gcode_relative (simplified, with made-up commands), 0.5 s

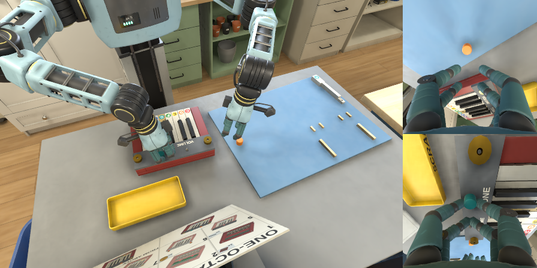R 530 -102 69, 3 20 -98, -98 18 0, 15, tips 18 -15 131, 19 16 131, -19 5 127, -19 -5 127. L 555 105 84, -13 -16 -98, 78 -63 0, 30, tips 18 23 131, 19 -23 131, -19 -22 131, -19 23 131. Base. Camera 922 -153 630, -57 24 -79, 45 89 -5

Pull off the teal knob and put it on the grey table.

T1 G91 G1 X-14.0 Y-17.2 Z24.8 A0.0 B0.0 C0.0 S0.2
T2 G91 G1 X-10.8 Y-13.5 Z2.7 A0.3 B-0.6 C-59.9 S29.6
